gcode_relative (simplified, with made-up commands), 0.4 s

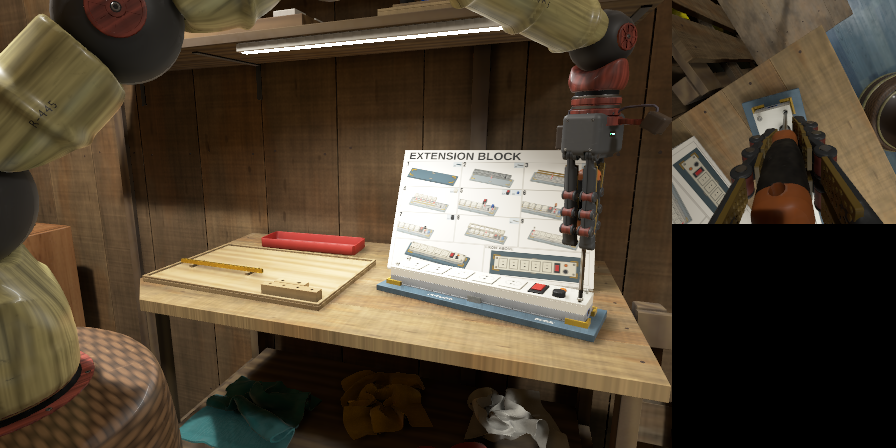R 713 -376 959, 0 0 -100, -98 19 0, 26. Base. Camera -48 -530 1130, 74 64 -21, 65 -76 -2

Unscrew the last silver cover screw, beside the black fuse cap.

G91 G1 X-4.4 Y0.8 Z0.6 A0.2 B0.0 C49.0 S0.0
